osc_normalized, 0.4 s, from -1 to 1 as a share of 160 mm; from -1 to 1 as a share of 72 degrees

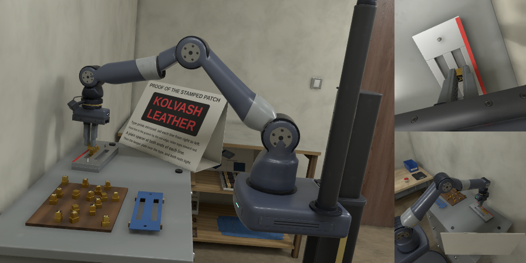R 680 -100 1023, 0 1 -100, 99 -17 0, 11. Base. Camera 377 1059 1379, -5 -97 -23, -99 2 11

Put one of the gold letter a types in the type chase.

[0.006, -0.058, -0.034, 0.006, 0.005, 0.046, 0.86, 0.000, 0.000, 0.000]
